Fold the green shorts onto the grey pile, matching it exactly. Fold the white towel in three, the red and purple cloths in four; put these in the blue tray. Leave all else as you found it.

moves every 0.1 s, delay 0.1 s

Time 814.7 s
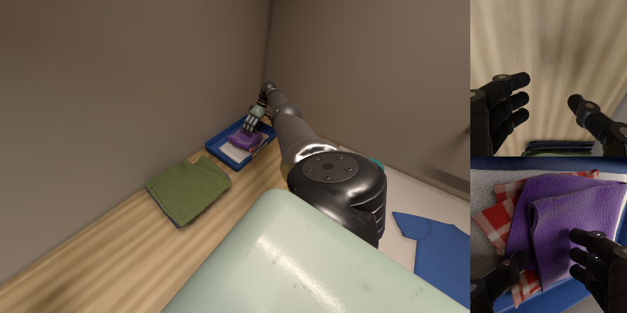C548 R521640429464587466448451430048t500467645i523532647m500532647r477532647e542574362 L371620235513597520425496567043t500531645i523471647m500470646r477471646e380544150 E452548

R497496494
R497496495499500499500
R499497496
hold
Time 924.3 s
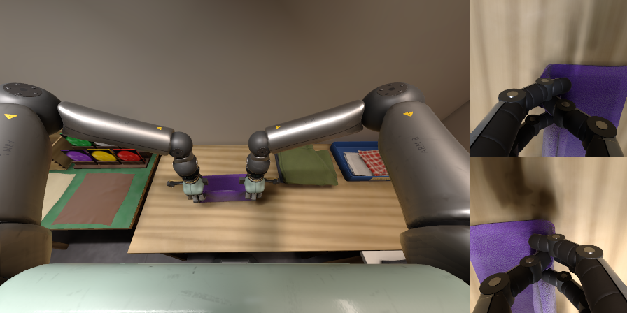C552 R517658326499600497504497400001t500494644i523490640m500512648r477497643e579547321 L460658324500600498497502600000t500503643i523513640m500488648r477502644e400544314 E500552

R499496512498500500500 L499497511497499500500
R499497511498500500500 L499498510497500500500
R499497511497499500500 L498497510497500500500
R499497511497499500500 L498497510497499500500
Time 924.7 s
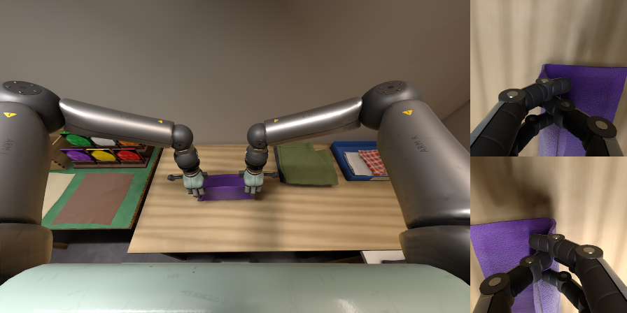C552 R516657331499600493504493400001t500494644i523490640m500512648r477497643e578547321 L459657329500600494496506600000t500503642i523513640m500488648r477502644e401543314 E500552

R499498511498500500500 L499497510498499500500
R500501511498500500500 L500500509498500500500
R500503511497499500500 L500503509497499500500
R500504511497499500500 L499504509497499500500
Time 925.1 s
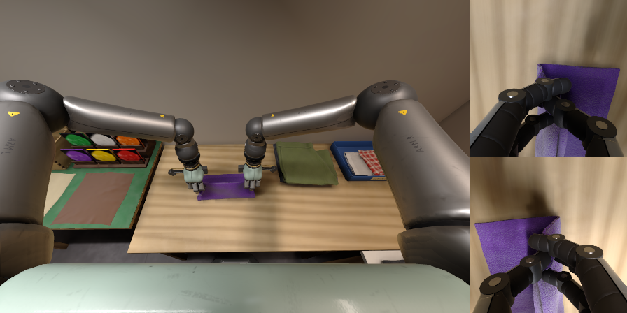C552 R516657336500599489505489401001t500494644i523490640m500512648r477497643e575547322 L459658333501599489495511599000t500503642i523513640m500487648r477502644e403544315 E500552

R500504511497500500500 L499504509497499500500
R500504510498500500500 L499504509
R500504510498499500500 L499504509498500501500
R500504510497499500500 L499504509497499500500
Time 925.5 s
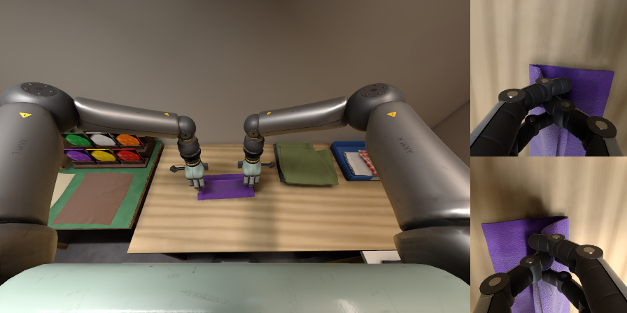C552 R515660341500599485506485401001t500494644i523490640m500512648r477497643e572549322 L458660337501599485495515599000t500503642i523513640m500487648r477502644e406545316 E500552

R500504510 L499504508497499500500
R500502506499500500500 L499502505
R500500501
hold
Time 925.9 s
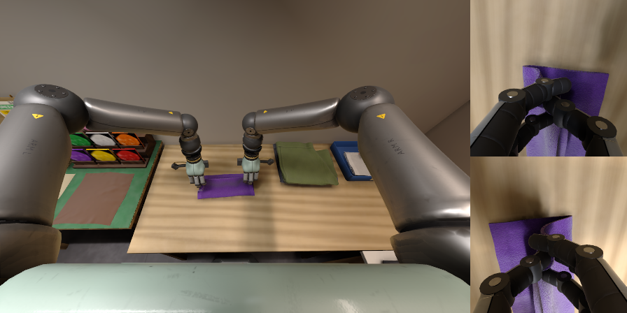C552 R515661344500598482507482402001t500494644i523490640m500512648r477497643e569550322 L458661340501598483494517598000t500503642i523513640m500487648r477502644e408547317 E500552

hold
hold
hold
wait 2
R501503502499500500500 L500503502499500500500
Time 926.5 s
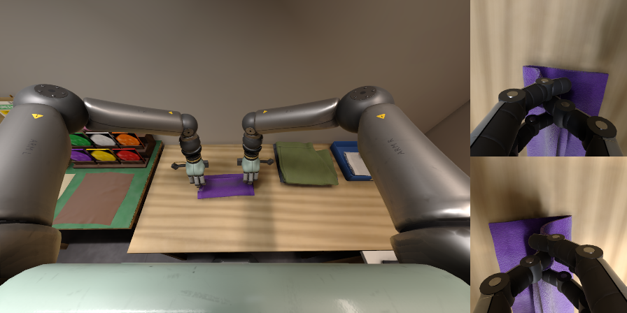C552 R515661344500598482507482402001t500494644i523490640m500512648r477497643e569550323 L458661340501599483494517598000t500503642i523513640m500487648r477502644e408547317 E500552

R501507505498500500500 L500507505498500500500
R501508506498501499500 L500508507498500501500
R501508506498501499500 L500508507498500501500
R502508506498500500500 L500508506498500500500
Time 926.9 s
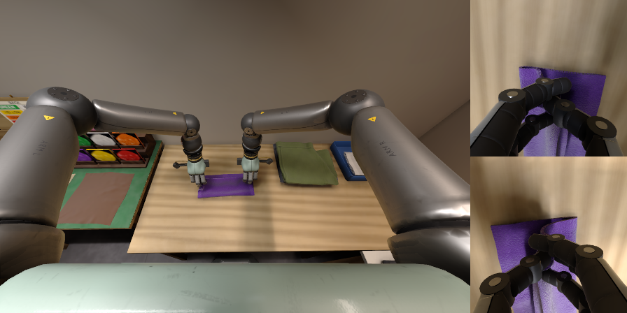C552 R515664346500598479506479402001t500494644i523490640m500512648r477497643e565553323 L458664343500598480494520598000t500503642i523513640m500487648r477502644e412549318 E500552

R501508505 L500508505498500500500
R501508504499500500500 L500508504498500501500
R502508502498500500500 L500508503498500500500
R502508502 L500508503
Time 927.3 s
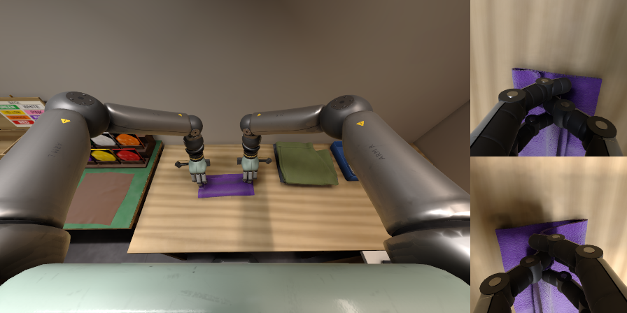C552 R515668348500597476506476403001t500494644i523490640m500512648r477497643e561556323 L458668345500597476494524597000t500503642i523513640m500487648r477502644e416553320 E500552

R501508502499500500500 L500508502499500500500
R501507502 L500508502498500501500
R501507501499501500500 L500508502
R501505500
